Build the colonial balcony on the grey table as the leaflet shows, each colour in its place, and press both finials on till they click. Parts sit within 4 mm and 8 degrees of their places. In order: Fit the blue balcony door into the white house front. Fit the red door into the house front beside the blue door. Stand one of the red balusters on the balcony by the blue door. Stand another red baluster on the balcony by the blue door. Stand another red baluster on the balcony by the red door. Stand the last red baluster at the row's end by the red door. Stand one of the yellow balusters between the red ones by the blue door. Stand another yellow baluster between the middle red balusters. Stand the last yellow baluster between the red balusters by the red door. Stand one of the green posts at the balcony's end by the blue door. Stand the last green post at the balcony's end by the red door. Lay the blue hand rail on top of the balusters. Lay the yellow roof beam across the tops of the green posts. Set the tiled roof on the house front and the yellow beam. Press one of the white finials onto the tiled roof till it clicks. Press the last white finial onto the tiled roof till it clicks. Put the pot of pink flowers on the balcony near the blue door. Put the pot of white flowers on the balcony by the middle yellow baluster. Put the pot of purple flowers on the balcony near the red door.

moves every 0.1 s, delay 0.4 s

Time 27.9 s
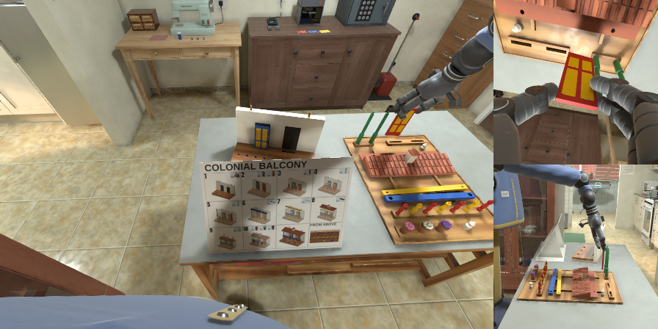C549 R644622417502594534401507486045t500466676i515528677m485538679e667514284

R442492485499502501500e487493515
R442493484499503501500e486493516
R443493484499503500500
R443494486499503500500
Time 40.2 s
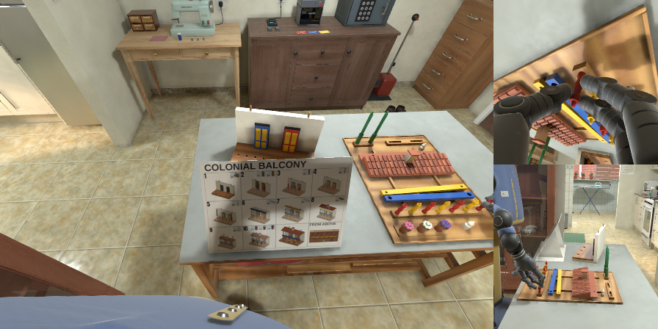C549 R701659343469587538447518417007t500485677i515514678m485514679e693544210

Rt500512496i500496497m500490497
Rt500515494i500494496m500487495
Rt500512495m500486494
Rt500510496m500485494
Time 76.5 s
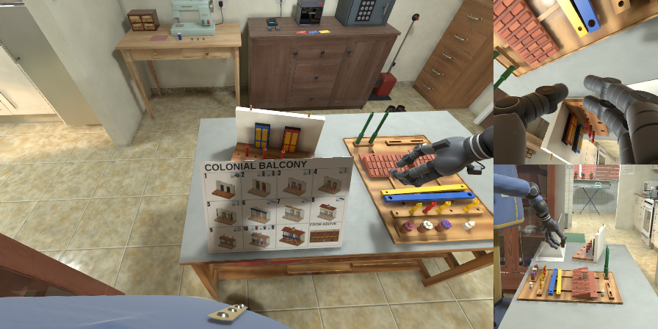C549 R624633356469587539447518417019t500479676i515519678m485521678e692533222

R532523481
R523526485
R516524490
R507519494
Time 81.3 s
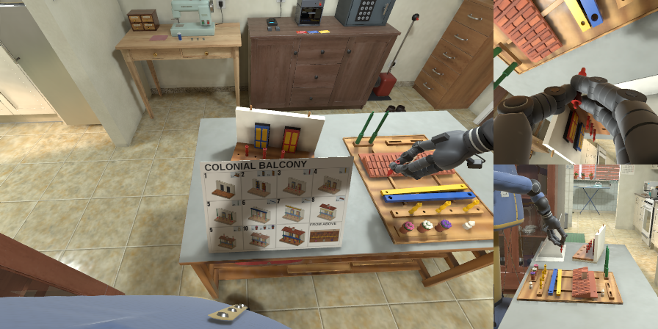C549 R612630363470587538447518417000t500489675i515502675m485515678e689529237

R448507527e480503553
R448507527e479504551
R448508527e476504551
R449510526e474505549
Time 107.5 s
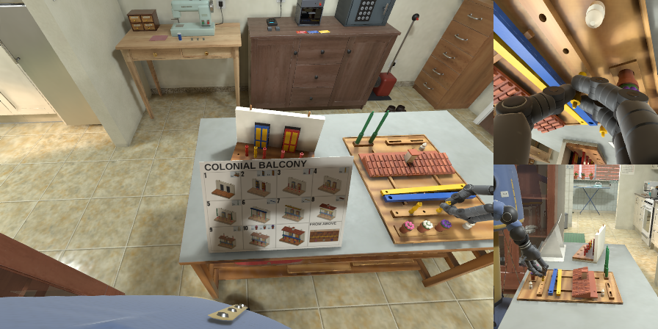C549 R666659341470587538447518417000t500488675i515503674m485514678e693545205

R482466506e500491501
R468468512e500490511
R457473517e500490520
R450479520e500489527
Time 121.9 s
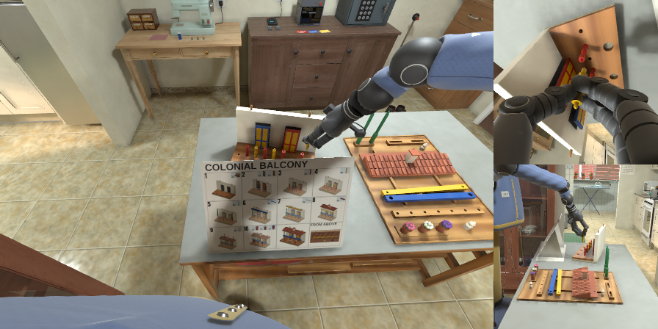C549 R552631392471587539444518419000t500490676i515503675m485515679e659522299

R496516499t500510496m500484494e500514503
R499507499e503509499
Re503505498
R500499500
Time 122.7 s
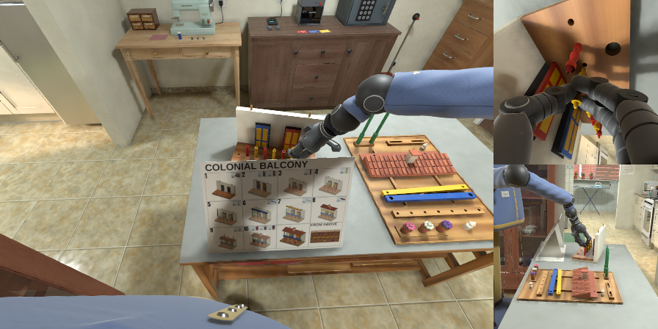C549 R546650395470587539447519417000t500489676i515503675m485515679e656534306

R499502500500500501500
R499504501
R500504500500500501500
R499504500
R499505499
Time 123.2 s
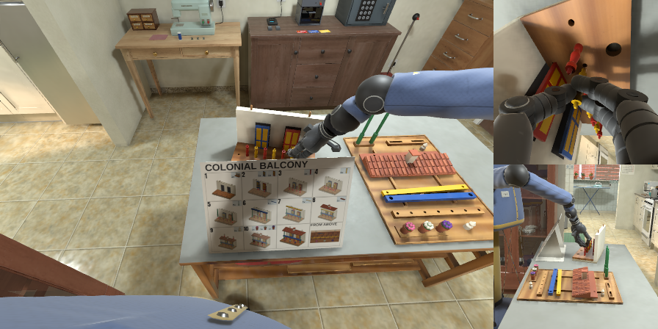C549 R546651396470587539447518417000t500489676i515503675m485515679e656535306

R498505499
R498504499
R498504500
R499505500
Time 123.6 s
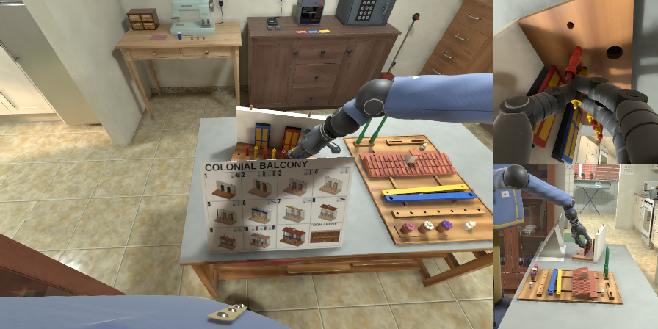C549 R546653396469587539446518417000t500489676i515503675m485515679e656537306

R499505499
hold
hold
Rm500483493
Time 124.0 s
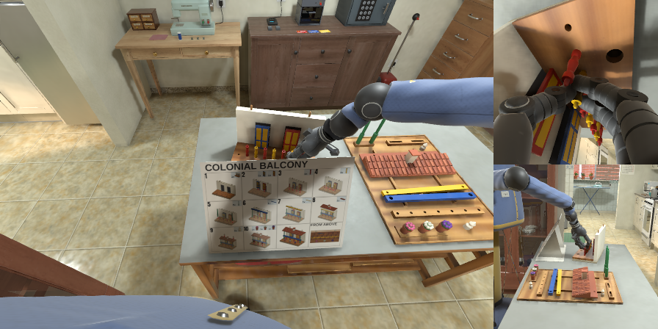C549 R546656396469587539446518417000t500489676i515503675m485515679e656539306

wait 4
R499500499
hold
hold
R499499500
hold
hold
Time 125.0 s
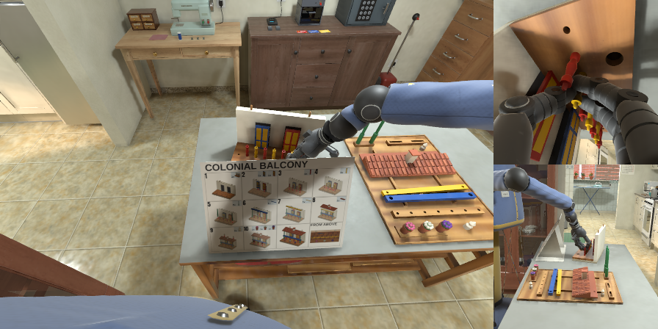C549 R546657396469587539446518417000t500489676i515503675m485515679e656539306

hold
hold
hold
Rt500506498i500499500m500491497
Rt500501500i500499500m500499500
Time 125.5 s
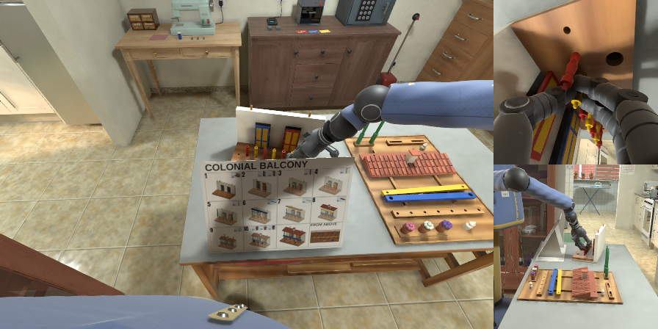C549 R546657396469587539446518417000t500489676i515503675m485515679e656539306

Rt500499500i500501500m500501500
Rt500497500i500503500m500502500
Rt500496499i500505500m500503499
Rt500492499i500510501m500506499
Rt500490500i500514502m500508499
Ri500512502m500504499
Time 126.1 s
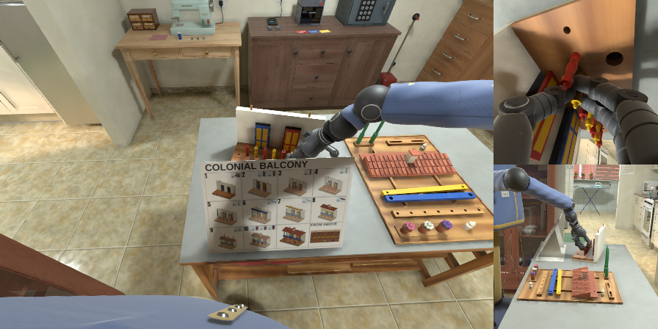C549 R546657396469587539446518417001t500487677i515504675m485517679e656539306

Ri500508502m500501500
Rt500499500i500504501
R499493499i500503501
R499483499
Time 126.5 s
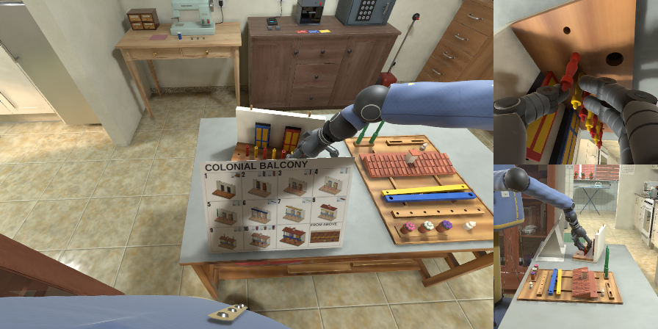C549 R546657396469587539446518417021t500477676i515517677m485523678e656539306

R502472498
R509466497
R522468496e514479479
R538473494499501500500
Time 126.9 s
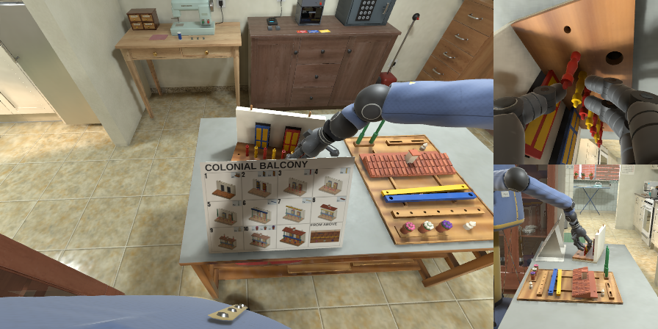C549 R546654396469587539446518417024t500476676i515522678m485523678e657538305

R548480495
R554487500
R556492505500501500500e522499467
R555495508500502500500e518498471
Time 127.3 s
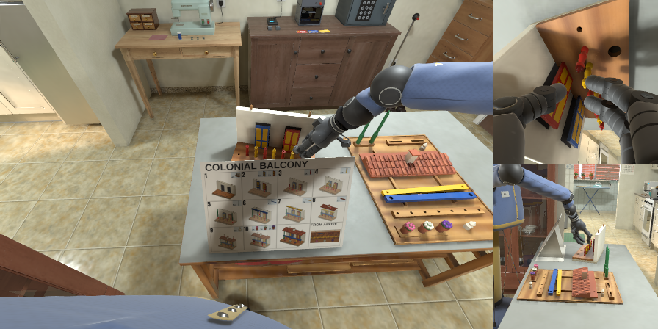C549 R556641394469587539446518418024t500476676i515522678m485523678e663529297

R554497510
R555499511499502499500
R555500512
R554500512500502499500e509503484
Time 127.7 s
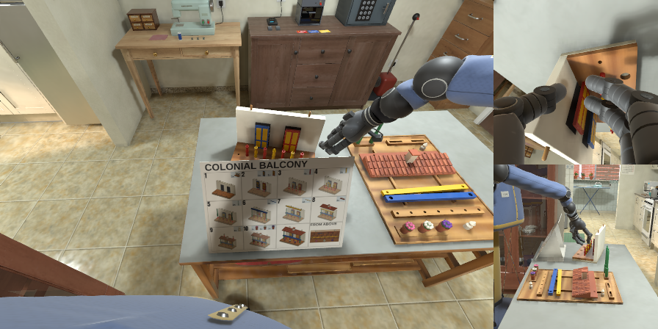C549 R579638396469587539445517419024t500476676i515522678m485523678e672528283

R554502513e507505488
R553502514500502500500e505506492
R554503515500502500500e503507496
R553504517500502499500e501506500
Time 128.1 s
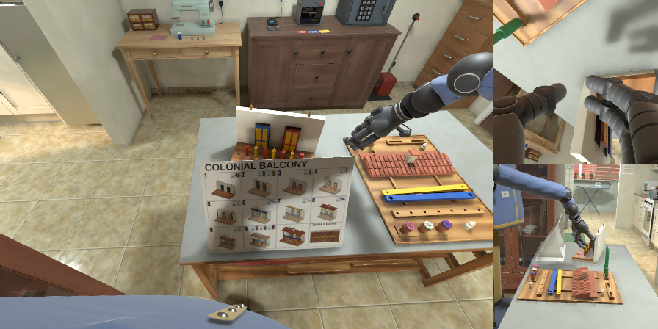C549 R603638401470587539443517420024t500476676i515522678m485523678e677529274

R548508520500502499500e498508507
R540512524e494510515
R532515527e491512521
R522518525501501499500e490513522
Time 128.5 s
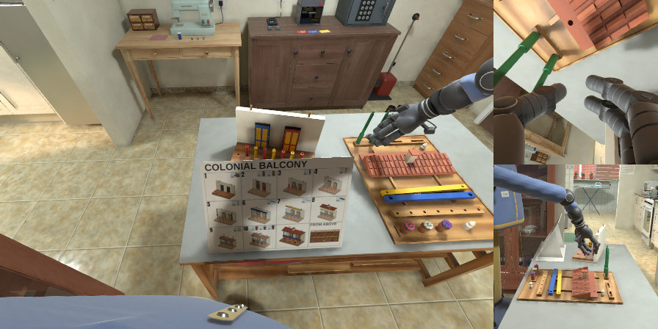C549 R626640408471587539441516421024t500476676i515522678m485523678e678531272

R512518521e491515520
R502515513e494514514
R496510507
hold
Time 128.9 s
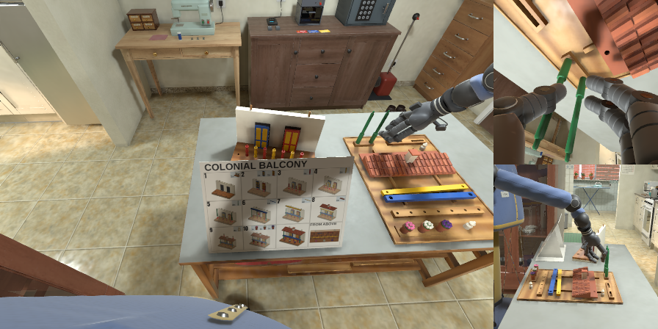C549 R641647418471587540441516421024t500476676i515522678m485523678e675534279

R498500499
hold
hold
R496507504500501500500
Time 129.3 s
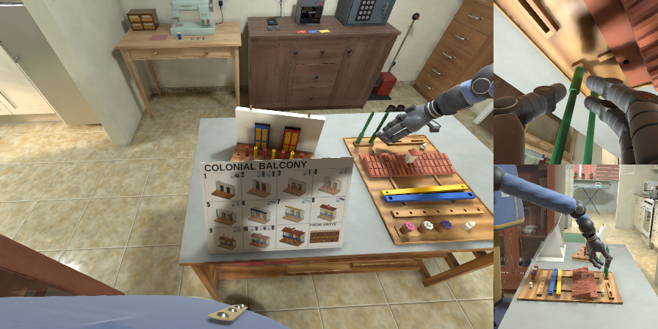C549 R641652422472587540440517422024t500476676i515522678m485523678e673538283

R493516509
R492518510
R494513508
R497506503
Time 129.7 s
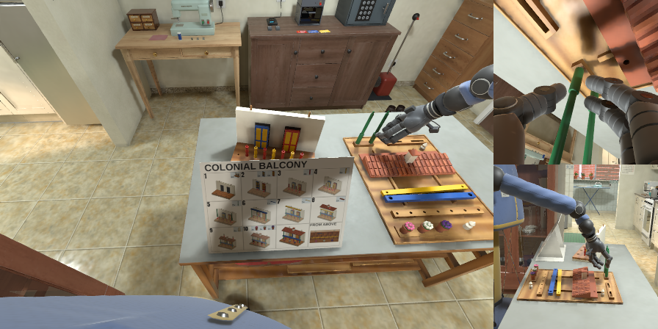C549 R641653423472587541440517422024t500476676i515522678m485523678e673539284

R498501500
hold
R499498499
hold
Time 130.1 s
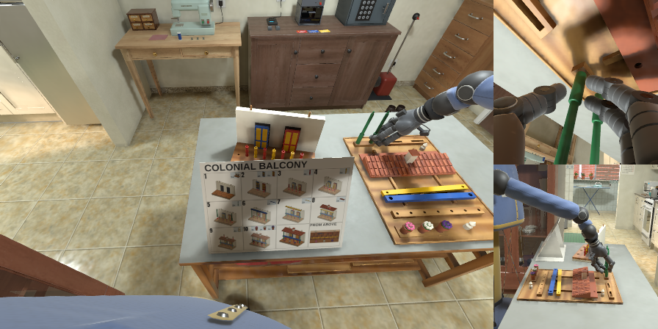C549 R639660426472587540440517422024t500476676i515522678m485523678e671543287

hold
hold
R499497499
hold
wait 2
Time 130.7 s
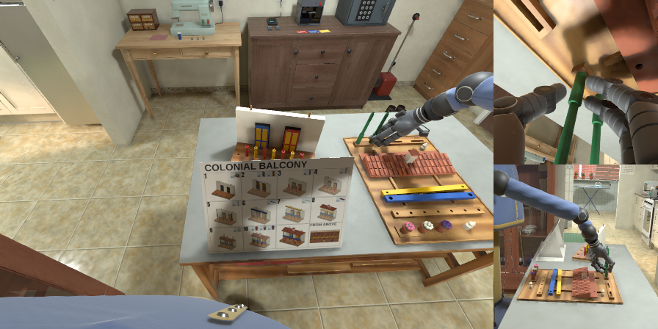C549 R639660426472587541439517422024t500476676i515522678m485523678e671543288

Rt500505500i500495500m500495500
hold
Rt500505500i500495500m500494500
Rt500505500i500495500m500494500
Rt500504500i500495500m500494500
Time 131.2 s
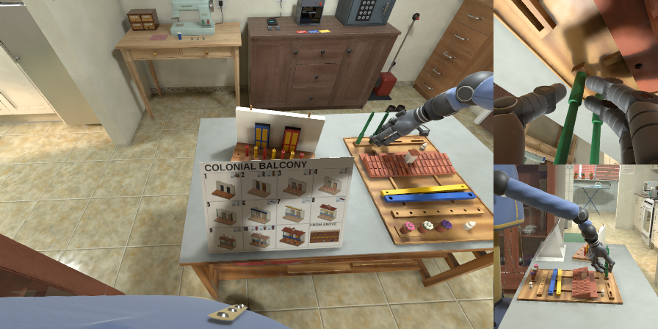C549 R639660426472587541439517422022t500477676i515521678m485522678e671543287

Rt500499500i500495500m500499500
Rt500499500i500494500m500500499
Ri500494500
Rt500501499i500499499m500497499
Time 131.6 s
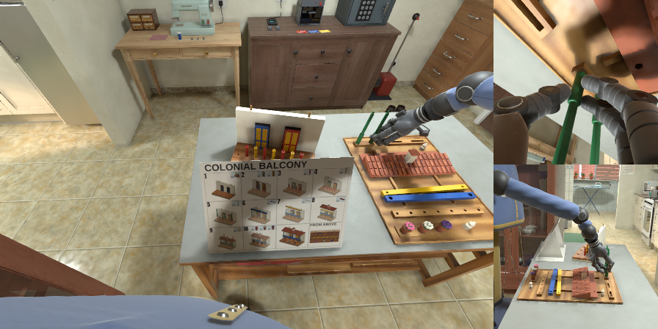C549 R639660426472587541439517422010t500483677i515515678m485517679e671543287

Rt500505498i500499498m500494498
Rt500508497i500497498m500492498
Rt500510496i500495498m500491497
Rt500509497
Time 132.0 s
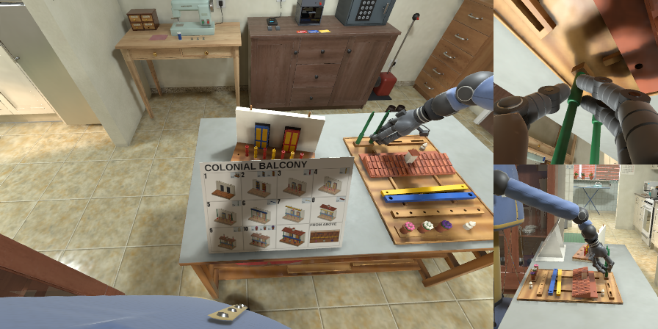C549 R639660426472587541439517422009t500481677i515509678m485517678e671543287

R499497500m500490496
R499490500
R499480499
R495473496t500506497m500489496
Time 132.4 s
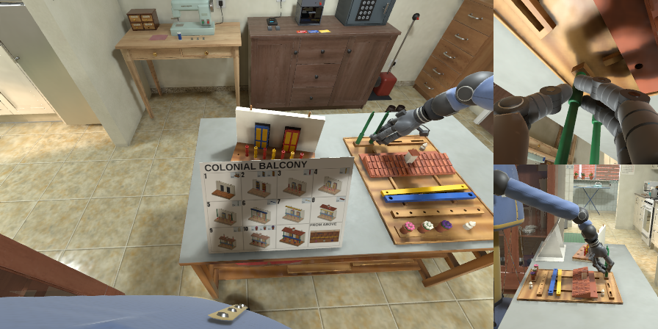C549 R639660426472587541439517422004t500485676i515505676m485516679e671543287

R488470490e502485494
R478471482e504484490
R467475473e507487485
R459478468
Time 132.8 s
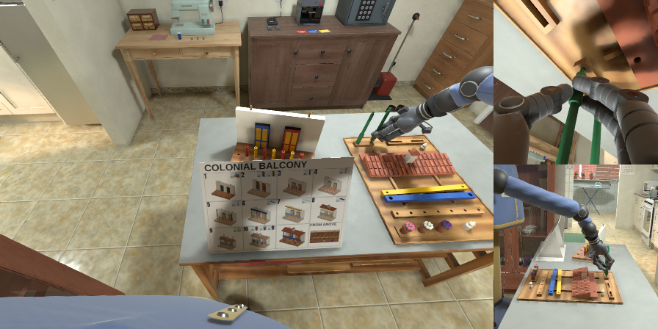C549 R639653426472587541439517422003t500485676i515504675m485516679e671540286

R457480466
R454481468
R451484472e501492495
R446485477e498491501
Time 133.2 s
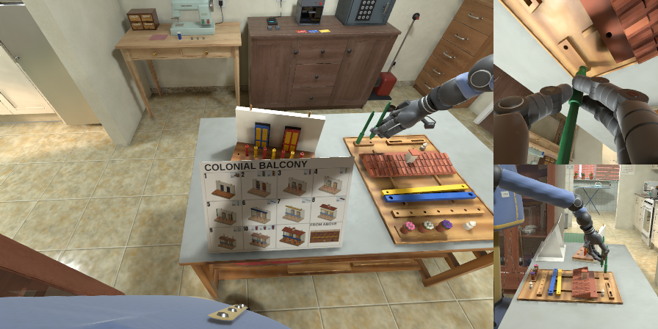C549 R627643416473587541439518423003t500485675i515504675m485516679e675532278

R445487481e494494509
R444491484e491496515
R443492488e489497519
R442493490e486497523
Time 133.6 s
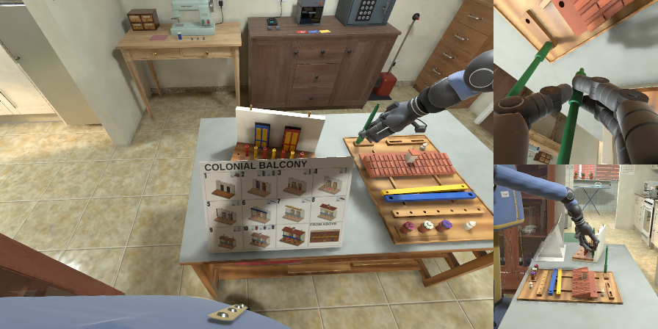C549 R607636404473587541439518423003t500485675i515504675m485516679e676528275

R442494492e484498526
R441496493e481497529
R441497495e478496531
R441496496
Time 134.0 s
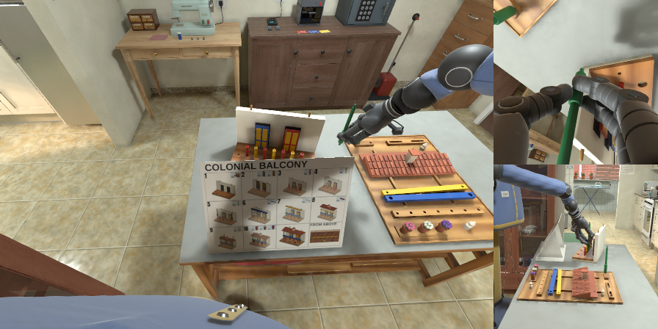C549 R583633398473587541439517423003t500485675i515504675m485516679e672526282

R440496495
R441496495
R441497495500499500500e469497534
R440496495e466495534
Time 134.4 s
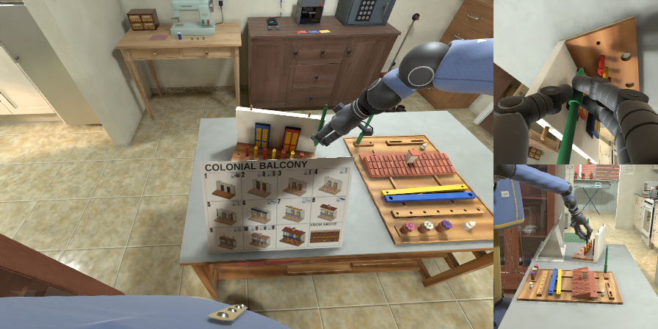C549 R559631396473587541439517422003t500485675i515504675m485516679e662523295

R441497496e465497533
R442499497e462499533
R441501499e458500534
R442504502e458506533
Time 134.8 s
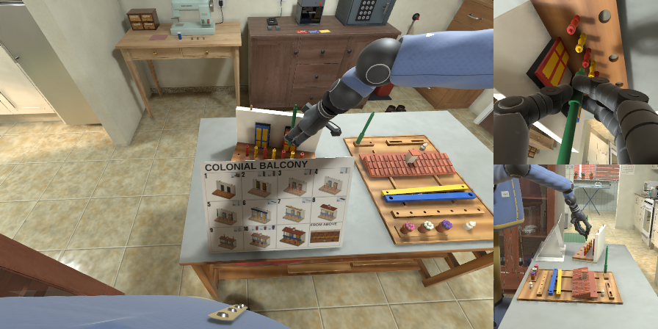C549 R534630394472587540440517422003t500485675i515504675m485516679e649521310

R443509506e455510533
R451517512e459515529
R464524519e468520523
R478529523
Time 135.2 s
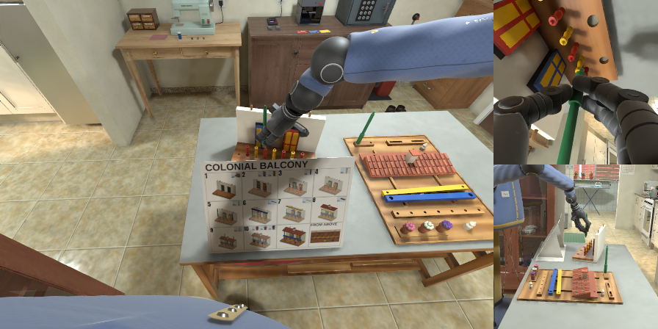C549 R510631394472587540440517422003t500485675i515504675m485516679e631521325

R486530523t500505499m500488496
R492525516
R496519507
R500512502t500507498i500499500
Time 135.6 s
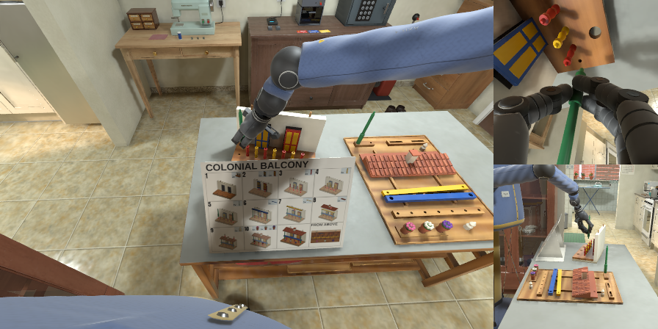C549 R495641401472587540440517422003t500485675i515504675m485516679e616528335

R500505500
hold
hold
hold
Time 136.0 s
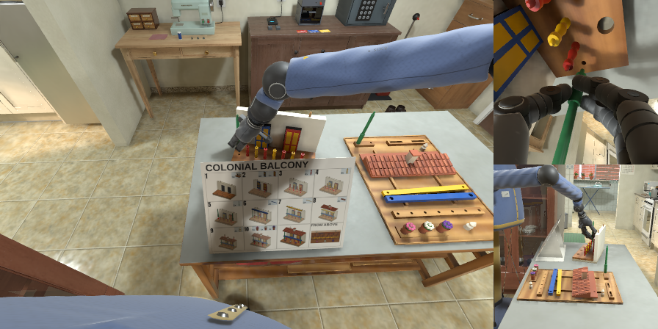C549 R492650406472587540440517422004t500484676i515504675m485516679e612535338

hold
R500500499
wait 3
R498500500
R499503499
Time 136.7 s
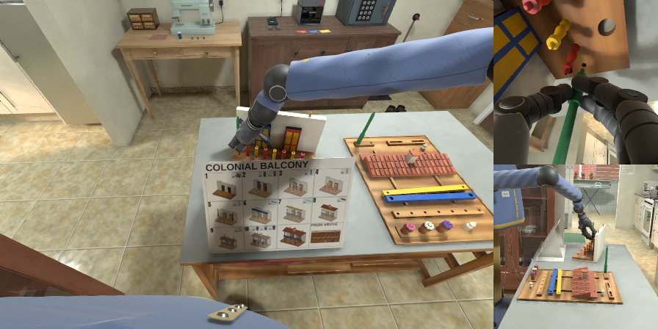C549 R493651406472587541440517422003t500484676i515504675m485516679e613536338

R499505498501500500500
R499505498e501504500
R499505499e498501501
R498504500e499504501
R499505499
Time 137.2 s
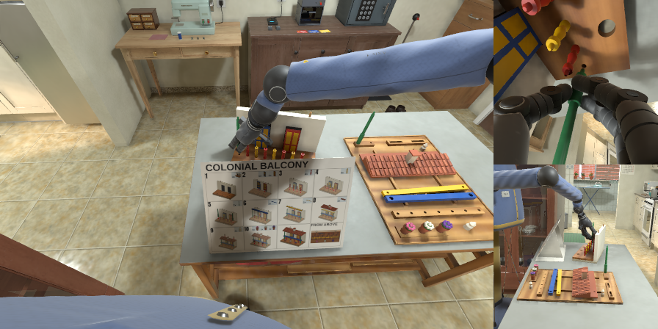C549 R493652406472587541440517422003t500484676i515504675m485516679e613537338

R499505499
R499505500
R499505500
R499504499
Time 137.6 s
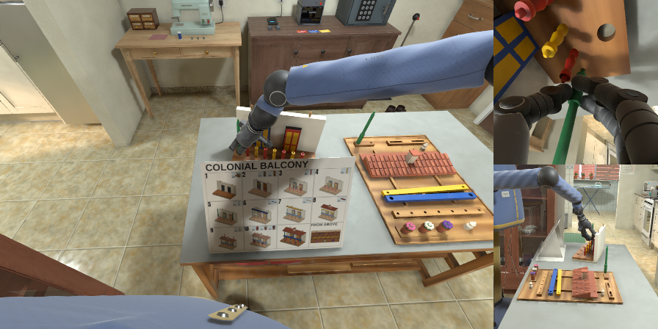C549 R493654406472587541440518422003t500484676i515504675m485516679e613538338

hold
hold
hold
Rt500504499m500493498
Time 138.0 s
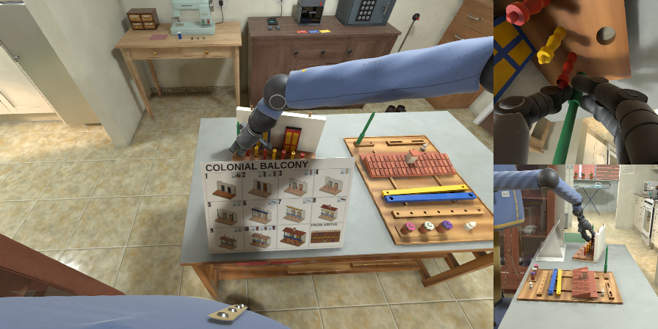C549 R493657405472587541440518422003t500484676i515504675m485516679e612539338

Rt500501500m500499500
Rt500499500i500502500m500501500
Rt500497500i500503500m500503500
Rt500496499i500505500m500503499
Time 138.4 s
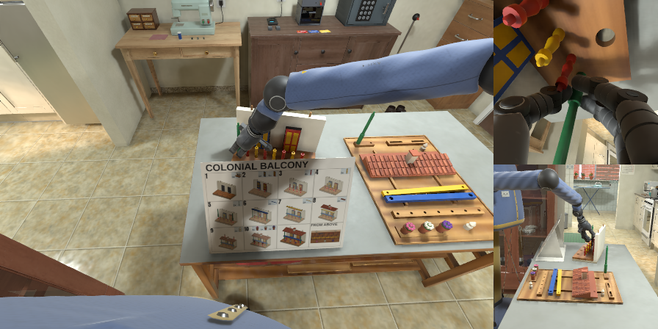C549 R493657405472587541440518422003t500484677i515504675m485516679e612540338

Rt500493499i500512501m500506499
R499499500t500495500i500514502m500505499
Ri500512502m500503500
hold
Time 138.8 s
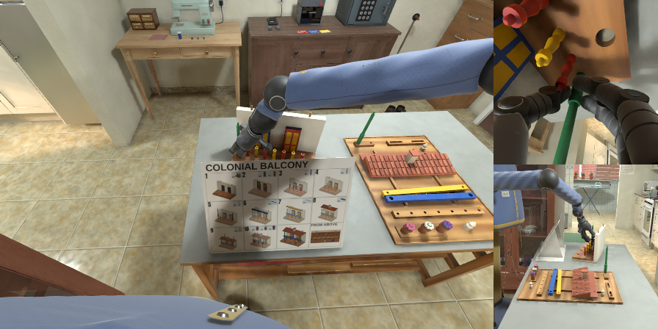C549 R493657405472587541440518422009t500481677i515506675m485519679e612540338

Ri500504501
R500494497m500499500
R503485492
R510475487
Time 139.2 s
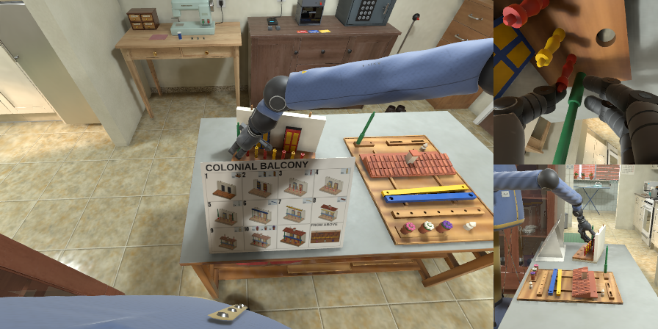C549 R493657405472587541440518422023t500476676i515520677m485523678e612540338

R519470483e522479486
R530471484e531479480
R543476487e539483474
R552484490e545489469
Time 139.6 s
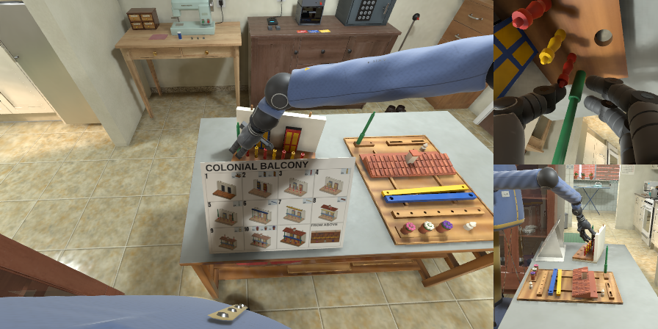C549 R495652403472587541440518422024t500476677i515522678m485522678e616536336

R556489493
R556492494
R555493495e541497465
R556494496
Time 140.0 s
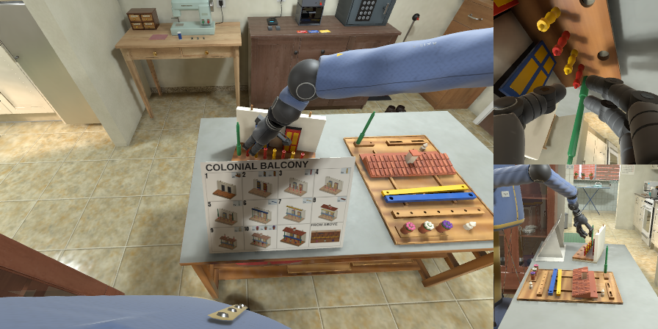C549 R512641397472586542440518422024t500476677i515522678m485522678e631527326

R556495496
R557497496e537503461
R557496497e532500462
R556496497
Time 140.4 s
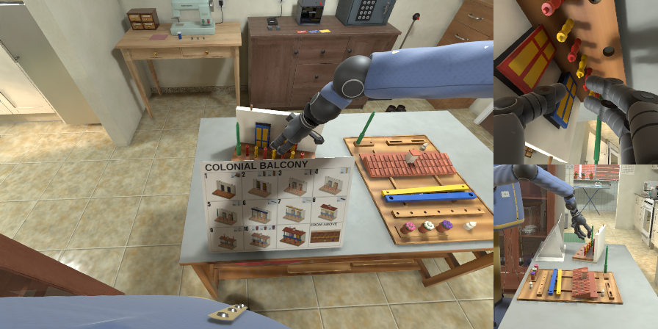C549 R536639395472586541440518422024t500476677i515522678m485522678e649526310

R557496497499501499500
R556496497e526502463
R556496499e523501464
R556497500e521504466
